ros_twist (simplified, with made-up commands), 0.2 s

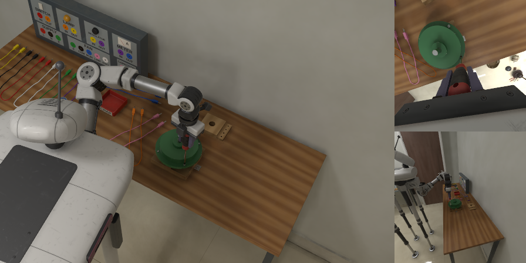R 540 -260 215, 0 -1 -100, -32 -95 0, 33. Base. Camera -461 -525 1569, 61 14 -78, 32 -94 8

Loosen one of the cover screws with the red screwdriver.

twist: {linear: {x: -0.009, y: 0.001, z: 0.000}, angular: {x: 0.01, y: 0.02, z: 2.12}}
gripper: {position: 0.000}
cmd_vel: {linear: {x: 0.000, y: 0.000}, angular: {z: 0.00}}
